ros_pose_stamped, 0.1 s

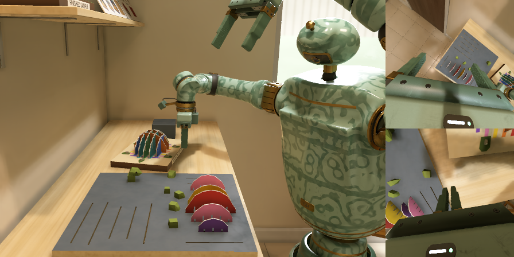R 425 -341 114, 1 -1 -100, -49 -87 1, 7. L 522 107 473, 53 0 -85, 0 -100 0, 110. Base. Camera 916 751 490, -42 -87 -26, -90 43 2
right_pose: {position: {x: 0.4253, y: -0.3407, z: 0.1142}, orientation: {x: 0.968, y: -0.251, z: 0.007, w: 0.005}}
right_gripper: {position: 0.0075}
left_pose: {position: {x: 0.5221, y: 0.1069, z: 0.4734}, orientation: {x: -0.961, y: -0.001, z: -0.275, w: 0.002}}
left_gripper: {position: 0.1100}
base: {forward: 0.0000, left: 0.0000, turn_left: 0.000}

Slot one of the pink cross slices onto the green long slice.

right_pose: {position: {x: 0.4174, y: -0.2869, z: 0.1084}, orientation: {x: 0.971, y: -0.241, z: 0.005, w: -0.001}}
right_gripper: {position: 0.0087}
left_pose: {position: {x: 0.5218, y: 0.1068, z: 0.4732}, orientation: {x: -0.961, y: -0.001, z: -0.275, w: 0.002}}
